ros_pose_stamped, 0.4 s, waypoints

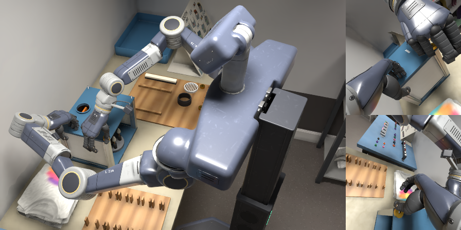R 461 104 1014, -1 0 -100, 19 98 0, 36, tips 22 21 125, 23 72 125, 6 72 125, -10 40 66, -21 39 60. L 600 104 1006, 0 -22 -97, 7 97 -22, 34, tips 15 -22 124, 21 -72 126, 3 -71 125, -12 -72 121, -27 -73 109. Base. Camera -188 720 2055, 34 -61 -72, -87 -48 0
right_pose: {position: {x: 0.4614, y: 0.1038, z: 1.0143}, orientation: {x: -0.094, y: -0.996, z: 0.002, w: 0.005}}
right_gripper: {position: 0.0364}
right_thumb: {thumb_x: 0.0219, thumb_y: 0.0205, thumb_z: 0.1245}
right_index: {index_x: 0.0234, index_y: 0.0720, index_z: 0.1254}
right_middle: {middle_x: 0.0064, middle_y: 0.0718, middle_z: 0.1255}
right_ring: {ring_x: -0.0096, ring_y: 0.0399, ring_z: 0.0659}
right_little: {little_x: -0.0213, little_y: 0.0391, little_z: 0.0597}
left_pose: {position: {x: 0.5998, y: 0.1038, z: 1.0058}, orientation: {x: 0.036, y: 0.993, z: -0.113, w: 0.002}}
left_gripper: {position: 0.0345}
left_thumb: {thumb_x: 0.0146, thumb_y: -0.0222, thumb_z: 0.1243}
left_index: {index_x: 0.0209, index_y: -0.0721, index_z: 0.1257}
left_middle: {middle_x: 0.0034, middle_y: -0.0712, middle_z: 0.1252}
left_ring: {ring_x: -0.0124, ring_y: -0.0717, ring_z: 0.1214}
left_little: {little_x: -0.0273, little_y: -0.0733, little_z: 0.1091}
base: {forward: 0.0000, left: 0.0000, turn_left: 0.000}

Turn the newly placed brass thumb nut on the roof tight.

right_pose: {position: {x: 0.4819, y: 0.0880, z: 1.0134}, orientation: {x: -0.093, y: -0.996, z: 0.001, w: 0.003}}
right_gripper: {position: 0.0325}
right_thumb: {thumb_x: 0.0124, thumb_y: 0.0247, thumb_z: 0.1240}
right_index: {index_x: 0.0233, index_y: 0.0719, index_z: 0.1254}
right_middle: {middle_x: 0.0064, middle_y: 0.0717, middle_z: 0.1255}
right_ring: {ring_x: -0.0097, ring_y: 0.0399, ring_z: 0.0661}
right_little: {little_x: -0.0211, little_y: 0.0392, little_z: 0.0596}
left_pose: {position: {x: 0.6004, y: 0.1057, z: 0.9977}, orientation: {x: 0.036, y: 0.994, z: -0.104, w: -0.002}}
left_thumb: {thumb_x: 0.0147, thumb_y: -0.0221, thumb_z: 0.1243}
left_index: {index_x: 0.0209, index_y: -0.0709, index_z: 0.1247}
left_middle: {middle_x: 0.0037, middle_y: -0.0710, middle_z: 0.1268}
left_ring: {ring_x: -0.0124, ring_y: -0.0718, ring_z: 0.1213}
left_little: {little_x: -0.0272, little_y: -0.0735, little_z: 0.1091}
base: {forward: 0.0001, left: 0.0001, turn_left: 0.000}
